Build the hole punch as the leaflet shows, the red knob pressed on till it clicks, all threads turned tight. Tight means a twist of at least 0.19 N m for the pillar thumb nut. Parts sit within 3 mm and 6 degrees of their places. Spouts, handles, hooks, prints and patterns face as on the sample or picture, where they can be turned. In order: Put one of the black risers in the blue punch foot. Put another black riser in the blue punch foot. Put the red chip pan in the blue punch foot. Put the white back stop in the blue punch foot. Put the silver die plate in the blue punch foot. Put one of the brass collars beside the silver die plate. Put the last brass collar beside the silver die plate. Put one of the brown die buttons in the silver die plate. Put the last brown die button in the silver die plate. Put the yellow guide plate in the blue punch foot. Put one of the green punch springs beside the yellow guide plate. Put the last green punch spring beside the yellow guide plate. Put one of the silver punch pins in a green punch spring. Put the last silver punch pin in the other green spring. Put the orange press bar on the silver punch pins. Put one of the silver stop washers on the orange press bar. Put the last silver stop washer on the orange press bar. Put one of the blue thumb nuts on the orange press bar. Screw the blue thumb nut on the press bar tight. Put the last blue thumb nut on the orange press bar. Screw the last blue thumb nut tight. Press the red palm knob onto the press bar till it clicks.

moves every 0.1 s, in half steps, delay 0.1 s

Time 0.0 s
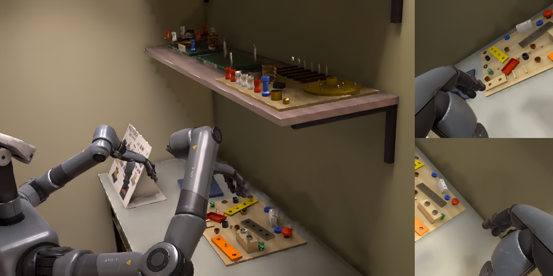C519 R500651566499600500581501559096t517487622i529606624m506607625r482607621e471645474 L427678664500600499419499441096t517513622i529394623m506393625r482393621e331678656

hold
R477500507 L511490482
R442500518 L531472456
R421498525 L545460438
R420498523 L548458433e562460508
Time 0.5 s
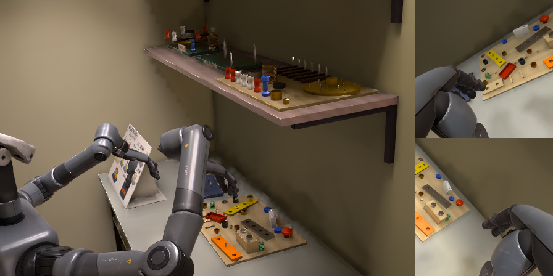C519 R492651569499600500581501558096t517487622i529606623m506607625r482607621e472645475 L431674658500600499419499441096t517513622i529394623m506393625r482393621e335677657

R420500523 L547458432e553442507
R418500524501500502500 L548456430e555438503
R437500519 L550458432e558436498
R472500508 L548458433e553436494
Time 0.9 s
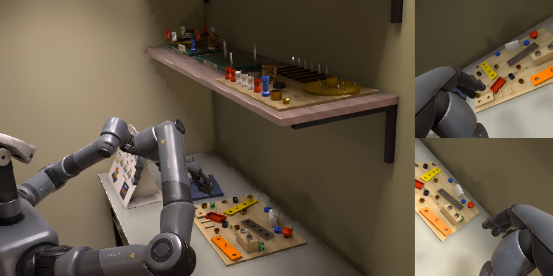C519 R474651574499600500581500558096t517487622i529606623m506607625r482607621e473643481 L442665643499600500419499441096t517513622i529394623m506393625r482393621e349666658

L547460434e551436489
L547460434e551436483
L532470452e531450487
L513486481
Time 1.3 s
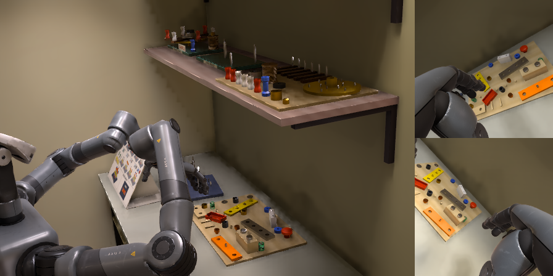C519 R473651574499600500581501558096t517487622i529606623m506607625r482607621e473643482 L453656628499600500419499442096t517513622i529394623m506393625r482393621e361651656

hold
hold
hold
hold
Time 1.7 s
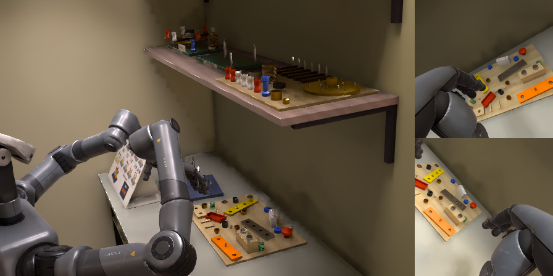C519 R473651575499600500581501558096t517487622i529606623m506607625r482607621e473643482 L453655628499600500419499442096t517513622i529394623m506393625r482393621e363648655

hold
hold
hold
hold
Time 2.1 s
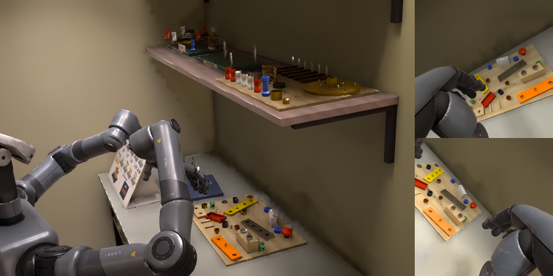C519 R473651574499600500581501558096t517487622i529606623m506607625r482607621e473643482 L453655628500600500419499442096t517513622i529394623m506393625r482393621e363648655

R499494498e499492498 L499494498e498492501
R500482497e499482498 L499482498e498480501
R499468498e500470500 L500468500e500470500
R500460500e501462502 L500458500e502462499
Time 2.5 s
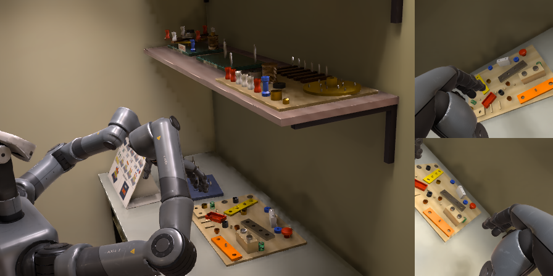C519 R473648574499600500581501558096t517487622i529606623m506607625r482607621e473641482 L453653627499600500419499442096t517513622i529394623m506393625r482393621e363646655

R500452500e500456503 L500450500e502456499
R500452500e500458503 L500452500e502458499
R500460500e501462502 L499462498e500464500
R498460501e500460500 L499462498e500460500
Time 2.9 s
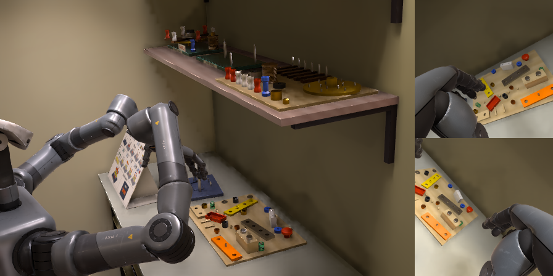C519 R473638574499600500581501558096t517487622i529606623m506607625r482607621e473632483 L453642628500600500419499442096t517513622i529394623m506393625r482393621e363637655

R497462500e500462500 L500462500e500462500
R499464498e500464500 L500462500e500464500
R500464500e500464500 L500462500e500464500
R500462500e500462500 L500462500e500464500
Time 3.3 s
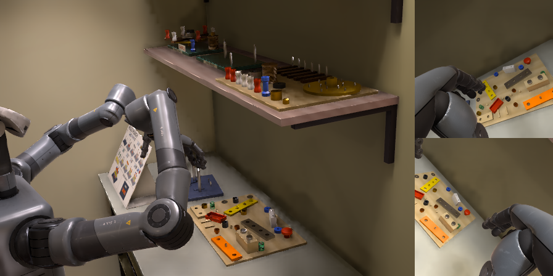C519 R473629574499600500581501558096t517487622i529606623m506607625r482607621e473624483 L453634627500600500419499442096t517513622i529394623m506393625r482393621e363629655

R500464500e500464500 L500466500e498464501
R500464500e500464500 L500466500e498464501
R500462500e500462500 L500462500e500462500
R500462500e500462500 L499462498e500462500
